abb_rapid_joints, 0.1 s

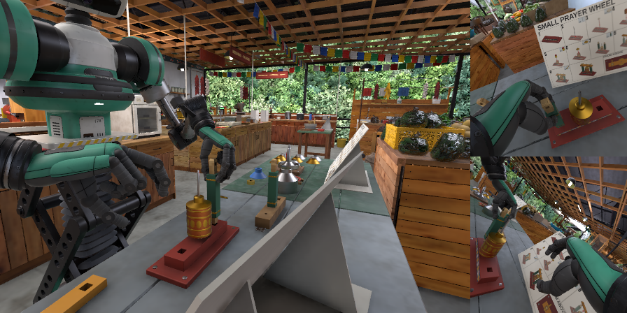R joints -8 47 5 107 107 -46 -64, 459 -241 195, 37 45 -81, 52 62 59, 56, tips 15 12 124, 24 82 125, 6 83 125, -10 40 66, -21 39 60. L joints 16 26 -37 123 13 -77 57, 429 34 164, 3 -33 -94, -100 -4 -2, 20, tips 16 -28 124, 24 -63 125, 7 -63 125, -10 -43 56, -22 -42 51. Torso joints 355. Base. Camera 730 -495 336, -41 89 -19, 91 42 1
T_ROB_R: MoveAbsJ [-7.7,47.0,4.7,107.3,107.1,-46.2,-63.5], vmax, fine, tool0;
T_ROB_R: g_MoveTo 56.0;
T_ROB_R: Set_thumb [15.1,11.5,124.2];
T_ROB_R: Set_index [23.7,82.4,125.4];
T_ROB_R: Set_middle [6.0,82.6,125.1];
T_ROB_R: Set_ring [-9.6,40.4,66.2];
T_ROB_R: Set_little [-21.4,39.2,59.6];
T_ROB_L: MoveAbsJ [16.0,26.4,-37.0,123.5,13.2,-77.5,56.6], vmax, fine, tool0;
T_ROB_L: g_MoveTo 20.0;
T_ROB_L: Set_thumb [15.5,-27.7,124.3];
T_ROB_L: Set_index [23.8,-62.5,125.2];
T_ROB_L: Set_middle [6.5,-62.9,125.0];
T_ROB_L: Set_ring [-9.8,-42.9,56.0];
T_ROB_L: Set_little [-21.8,-41.6,50.8];
Set_torso [355.3];
Set_base [0.0,0.0,0.0];

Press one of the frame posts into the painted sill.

T_ROB_R: g_MoveTo 56.5;
T_ROB_R: Set_thumb [15.2,10.7,124.2];
T_ROB_R: Set_index [23.7,82.8,125.4];
T_ROB_R: Set_middle [6.0,82.8,125.1];
T_ROB_R: Set_ring [-9.7,40.5,66.3];
T_ROB_R: Set_little [-21.2,39.2,60.1];
T_ROB_L: MoveAbsJ [16.0,26.3,-37.0,123.5,13.2,-77.4,56.6], vmax, fine, tool0;
T_ROB_L: g_MoveTo 5.4;
T_ROB_L: Set_thumb [19.8,-58.8,112.2];
T_ROB_L: Set_index [21.8,-47.3,119.7];
T_ROB_L: Set_middle [5.5,-48.3,118.2];
T_ROB_L: Set_ring [-9.9,-43.1,56.0];
T_ROB_L: Set_little [-21.1,-40.7,51.5];
Set_base [0.1,-0.2,0.0];
